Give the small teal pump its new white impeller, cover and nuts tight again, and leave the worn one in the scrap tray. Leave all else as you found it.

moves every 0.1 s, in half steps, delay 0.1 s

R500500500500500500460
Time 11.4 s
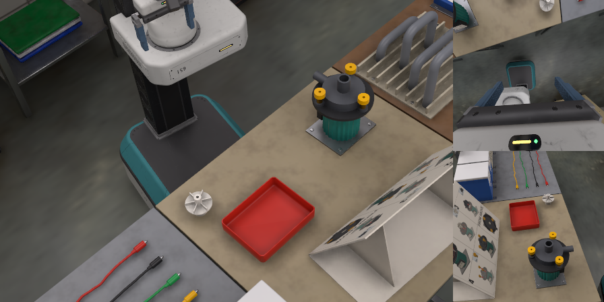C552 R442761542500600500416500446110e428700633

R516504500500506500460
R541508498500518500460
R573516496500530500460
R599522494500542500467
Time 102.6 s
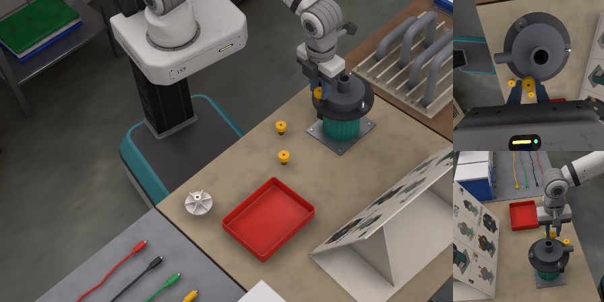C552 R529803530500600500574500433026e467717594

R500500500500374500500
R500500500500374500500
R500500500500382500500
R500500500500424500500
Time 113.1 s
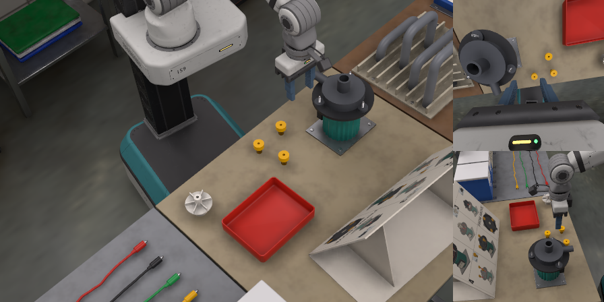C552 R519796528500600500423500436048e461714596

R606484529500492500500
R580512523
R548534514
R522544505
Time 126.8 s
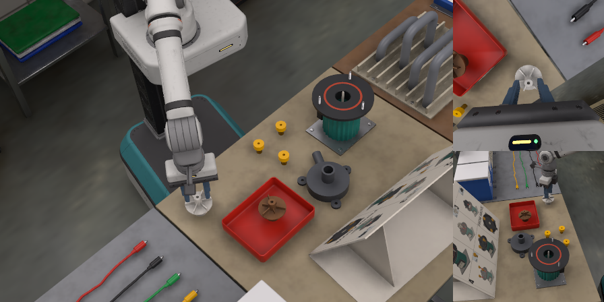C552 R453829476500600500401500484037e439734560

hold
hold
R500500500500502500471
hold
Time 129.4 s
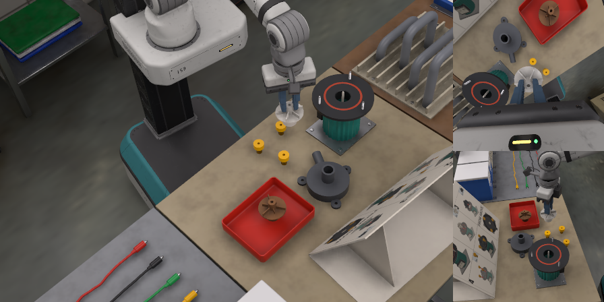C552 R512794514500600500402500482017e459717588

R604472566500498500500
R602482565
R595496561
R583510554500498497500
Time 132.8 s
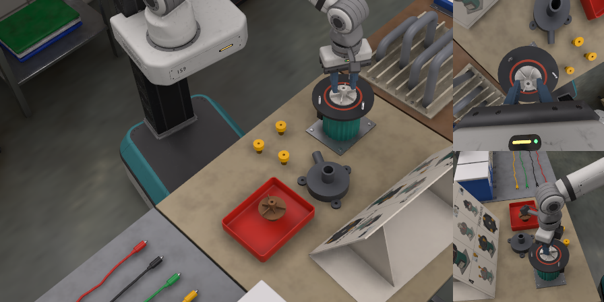C552 R543803534500600500402500480034e475722593

R475486411
R469512391502498501500
R465536382502496501500
R465552382
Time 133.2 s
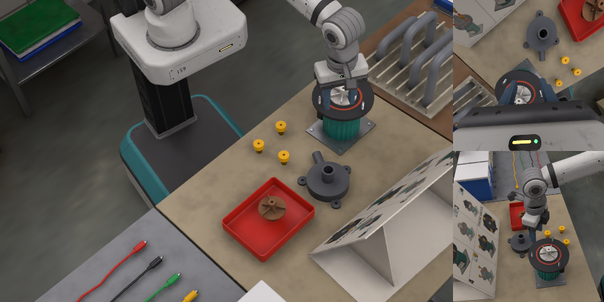C552 R538801515500600501402500479048e475727584

R469566393498498499500
R472576409497498500500
R478576432
R488566461498498499500
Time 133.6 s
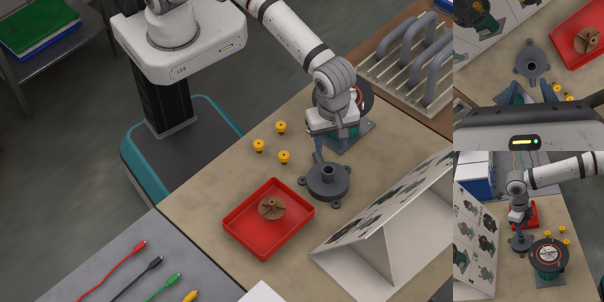C552 R532815494500600501403500477048e477742569

R496544483498498499500
R500520497
hold
hold
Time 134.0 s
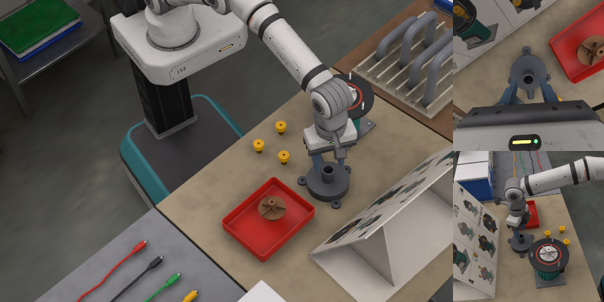C552 R531823491500600500403500476048e478748565

hold
hold
R500520500
R499540502
R500546500
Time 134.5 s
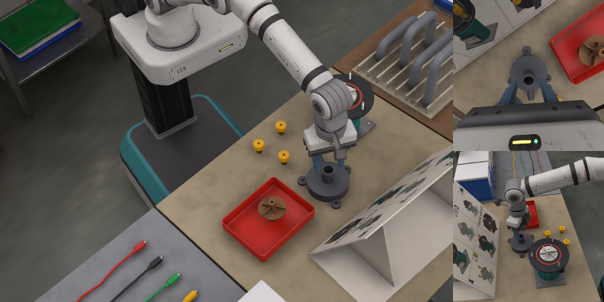C552 R531826491500600500403500476048e478748565

R500536500
R500528500
R499524502
R500514500
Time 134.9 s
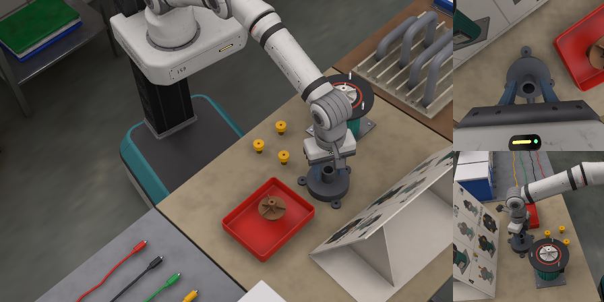C552 R531833491500600500403500476048e478751563

hold
hold
R499498502500500500472
hold
hold
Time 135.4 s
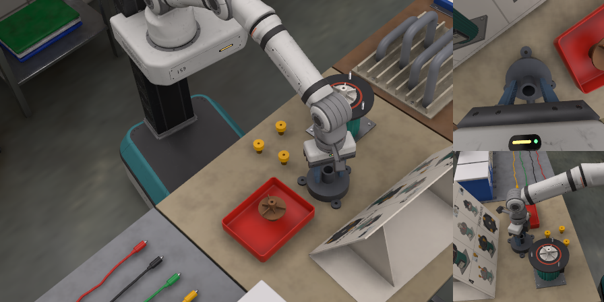C552 R531834491500600500403500476048e479751563

R500500500
hold
hold
hold
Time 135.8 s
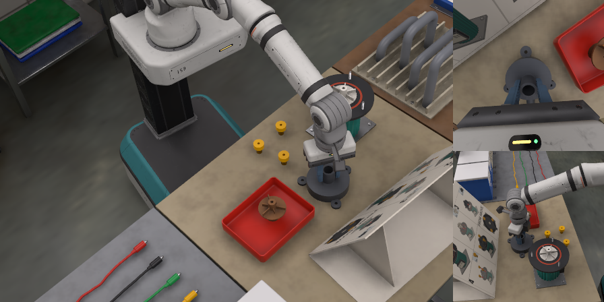C552 R531834491500600500403500476031e479751563

hold
R500470500500496500500
R500436500500492500500
R500398503500486500500
R502380507500480500500
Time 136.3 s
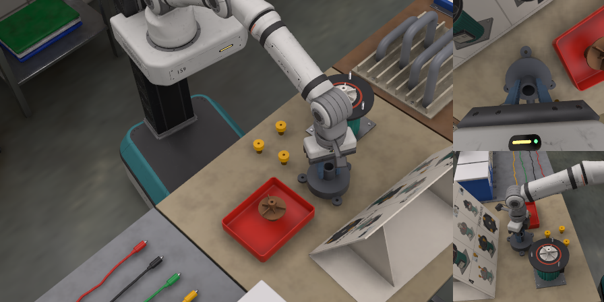C552 R531829491500600500404500473031e478749564

R508372522500476500500
R514378543500474500500
R521394572500474500500
R526414594500476500500
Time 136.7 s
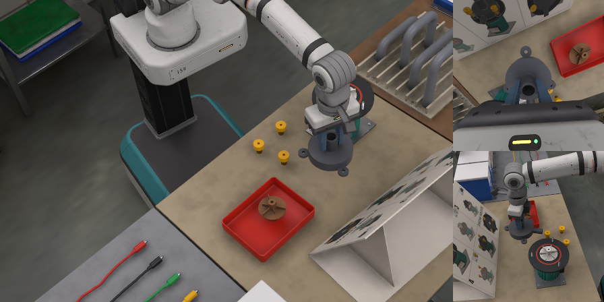C552 R533804495500600500409500458031e476741569

R531438612502476501500
R535458620502474501500
R535480620500474500500
R531500612500478500500
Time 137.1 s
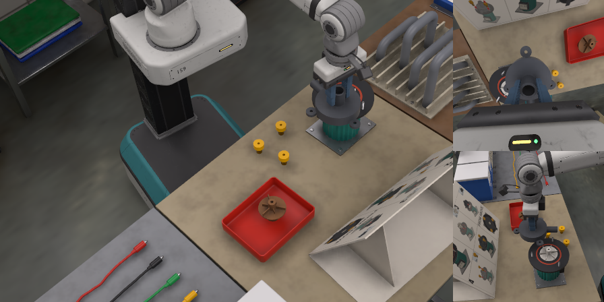C552 R538790517500600500418500442031e475727584

R521520580500482500500
R514534543503488500500
R506532515503494500500
R501524506
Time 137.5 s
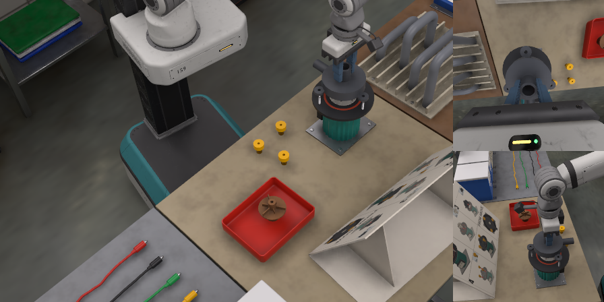C552 R543793534500600500427500432031e474720594

R499518502
R498516499
R498510499
R500502500
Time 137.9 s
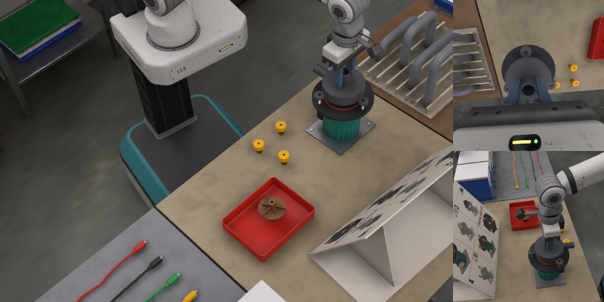C552 R543798535500600500427500432031e474721594

hold
hold
R500514500
R500526500
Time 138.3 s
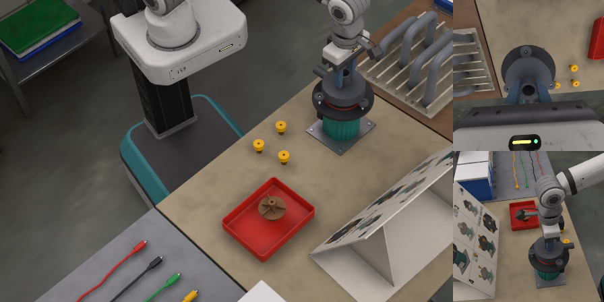C552 R543798535500600500427500432031e474721594

R500528500
R499518502
R499508502
hold
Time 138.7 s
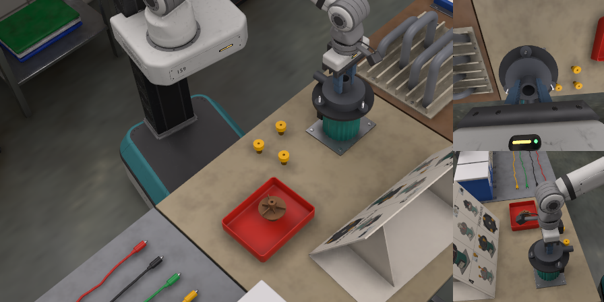C552 R543803535500600500427500432031e475722593

hold
R500504500500500500516
hold
hold
hold
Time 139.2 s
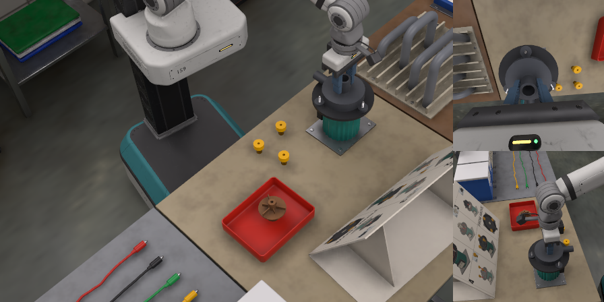C552 R543804535500600500427500432038e475722593

hold
hold
R500486500
R500464500
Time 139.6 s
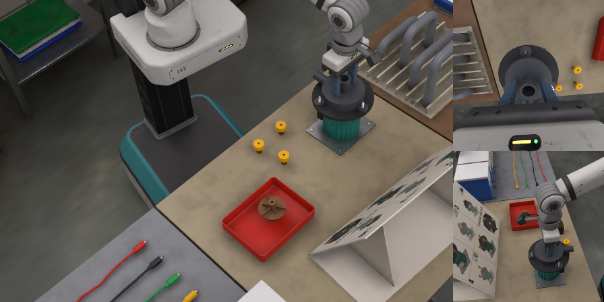C552 R543804535500600500427500432047e475722593

R496442499
R487436497500504500500
R462448489500506500497
R432472482500510500500
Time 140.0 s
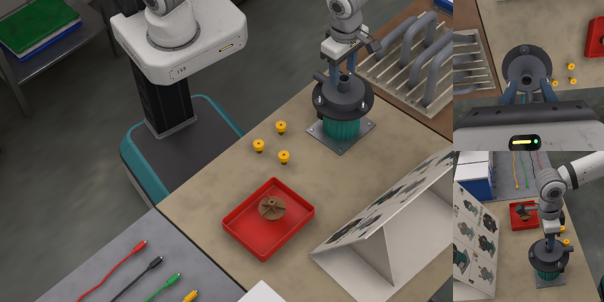C552 R542794534500600500426500432047e473720595

R405502473500512500500
R392528470500512500500
R389548470500512500500
R391558472499512502500
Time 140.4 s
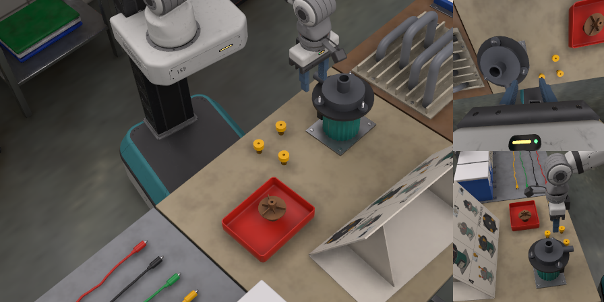C552 R522794528501600500421501439044e463715596

R394566471499514502500
R400574474502514501500
R408580476502512501500
R420584477499512502500
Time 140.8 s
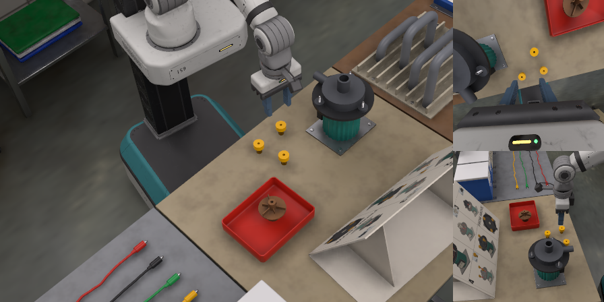C552 R501809522500600501415501447044e455713594

R440580484499510502500
R465566492500508500500
R485542496
R496518499
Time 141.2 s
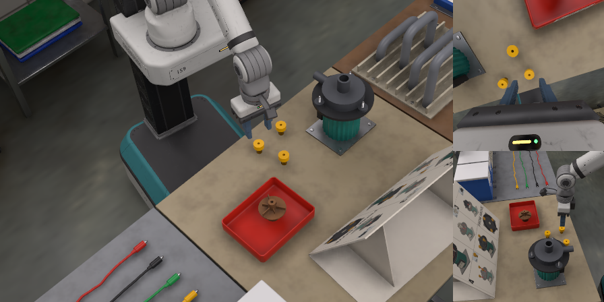C552 R490824519500600501412501453044e453715588

R500504500
hold
hold
hold
R500518500
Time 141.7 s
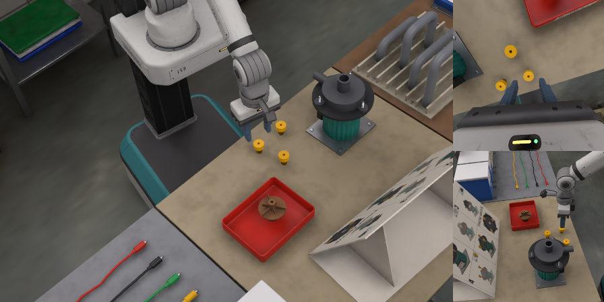C552 R490826519500600500412500453044e453715587

R500538500
R500546500
R502538501
R500528503
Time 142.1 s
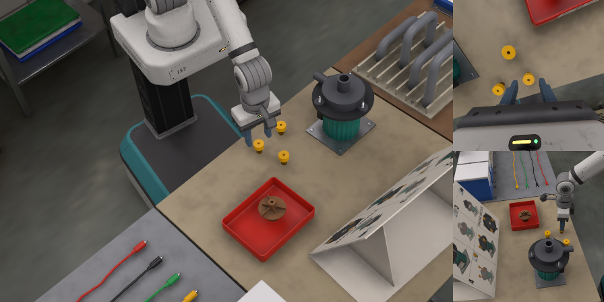C552 R490832519500600501412500453044e455718584

R499522502
R500512500
R500504500
hold
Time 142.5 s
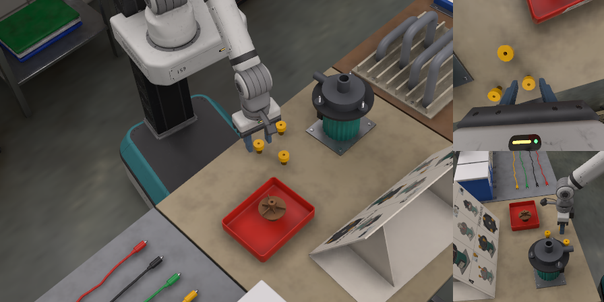C552 R490836519500600500412500453044e456719582

R500500500500500500471
hold
hold
hold
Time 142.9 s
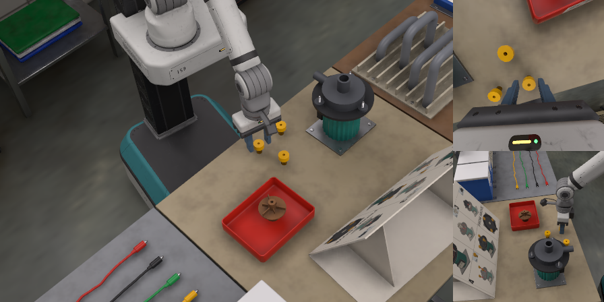C552 R490837519500600500412500453035e456719582

hold
hold
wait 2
R502474501500476500500
R509450502500446500500
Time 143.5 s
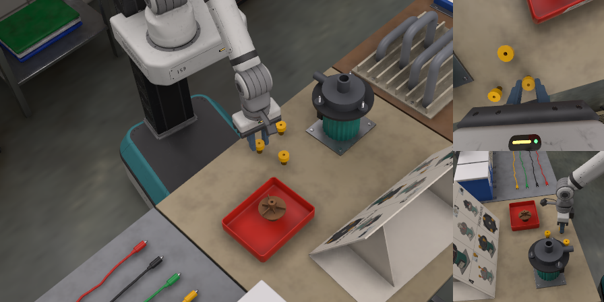C552 R490837519500600500412500453026e456719582

R519434505500418500500
R528436507500400500500
R535438508500392500500
R541438511500390500500
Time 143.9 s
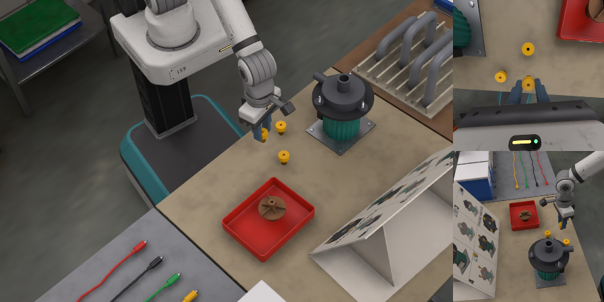C552 R493825520500600500448500415026e455716587

R545442512500390500500
R548444511500390500500
R549446510500390500500
R549448513500390500500
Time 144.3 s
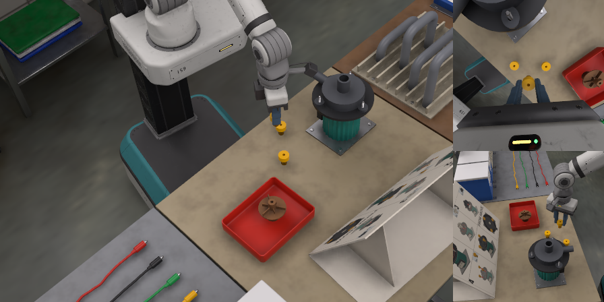C552 R502813523500600500524500403026e456714592

R552450515500388500500
R554452514500388500500
R557454513500390500500
R558458515501390498500
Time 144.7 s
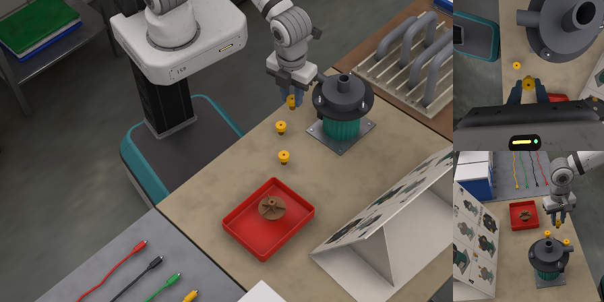C552 R513802526500600500586500450026e459714595

R560466516501392498500
R558476515500398500500
R545496512500420500500
R526514506500444500500
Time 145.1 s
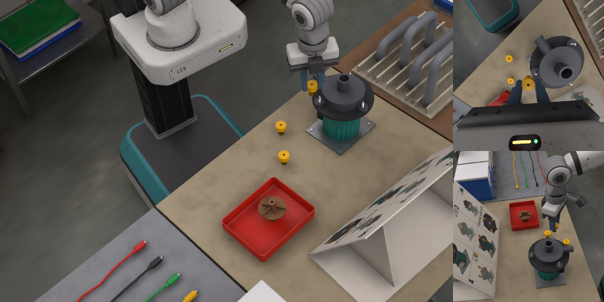C552 R525795529500600500597500524026e464715595

R510520503500470500500
R502520501
R499518502
R497516500
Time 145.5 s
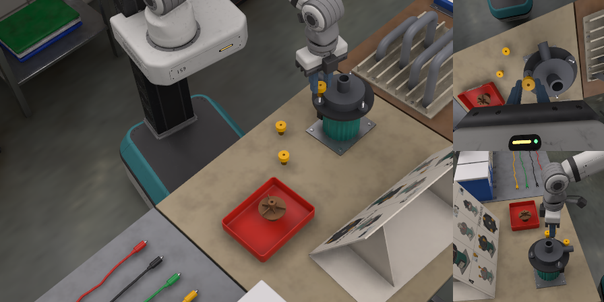C552 R529798530500600500587500548026e466717594

hold
R500502500
R500500500
hold
hold
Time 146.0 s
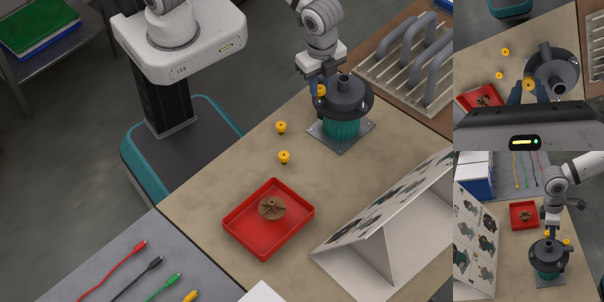C552 R529801530500600500588500548026e467717594

R500508500
R500516500500508500500
R500514500500548500500
R500504500500594500500
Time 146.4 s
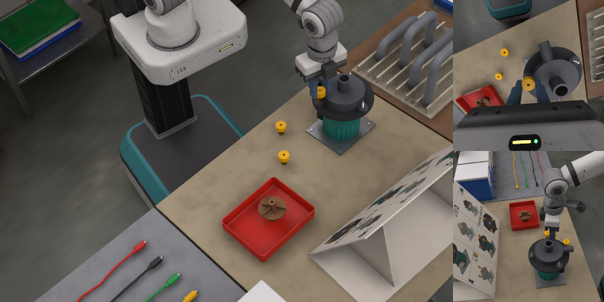C552 R529803530500600500590500543026e467717594

R500502500501618498500
R500502500498624499500
R500502500498624499500
R500502500500624500500
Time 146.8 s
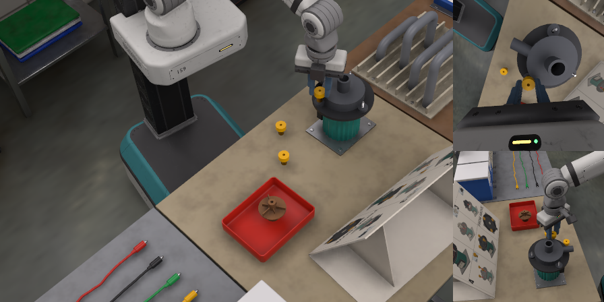C552 R528803530500600500596500474026e467717593

R500502500500626500500
R500502500498626499500
R500502500498624499500
R500502500498624499500
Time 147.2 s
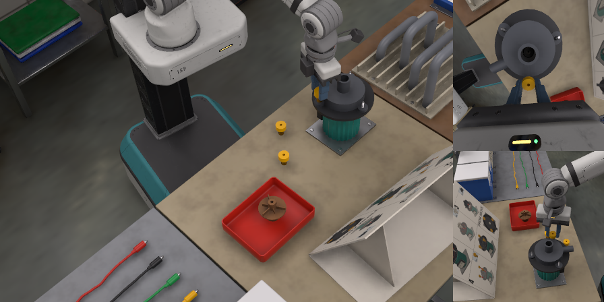C552 R528803530500600500530500405026e467717593

R500502500498624499500
R500502500500624500500
R500500500500624500500
R500500500499626502500
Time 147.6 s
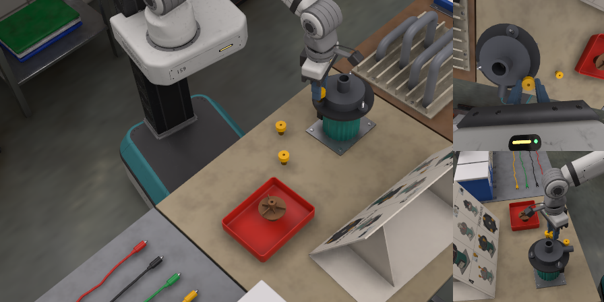C552 R528803530500600501445501416026e467717594

R500500500499626502500
R500500500500624500500
R500500500500622500500
R500500500499624502500
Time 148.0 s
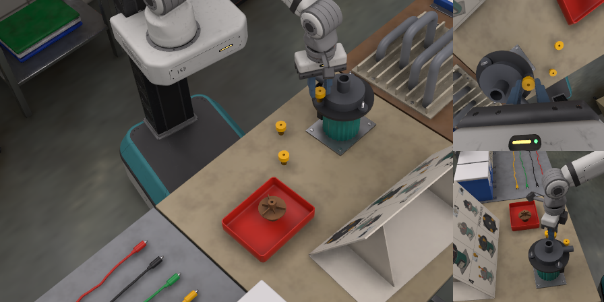C552 R529803530500600501401500490026e467717594

R500500500499624502500
R500500500500624500500
R500500500500624500500
R500500500500624500500
